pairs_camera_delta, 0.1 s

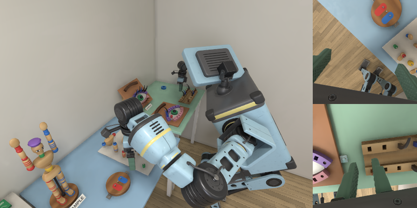R 212 -128 1395, 0 85 53, 37 -49 79, 24. L -91 196 626, -1 85 53, -9 -53 85, 110. Base. Camera 1492, -1 -85 -53

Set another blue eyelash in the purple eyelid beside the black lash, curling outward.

R: position x=+31 y=-21 z=+51 rotation rx=+0.7 ry=+2.3 rz=+1.1 | L: position x=+0 y=+0 z=+0 | base forward=+0 left=+0 turn_left=+0.0
